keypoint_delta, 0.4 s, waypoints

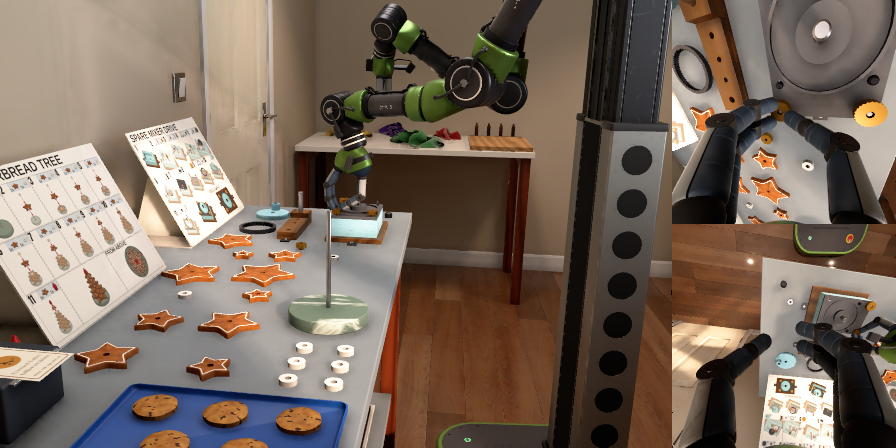R 122 152 1846, -3 100 1, 6 2 -100, 27, tips 0 -23 145, 12 21 146, -12 21 146. L 13 363 1612, -28 95 12, 89 30 -35, 6, tips 0 8 142, 12 -15 147, -12 -15 148. Base. Camera 1302, 0 25 97, 100 -1 0

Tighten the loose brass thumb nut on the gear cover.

R500500500499500505500500496t500500500i500500500m500500500 L474501476525498531558501549t500480488i500523489m500523489 B500500500
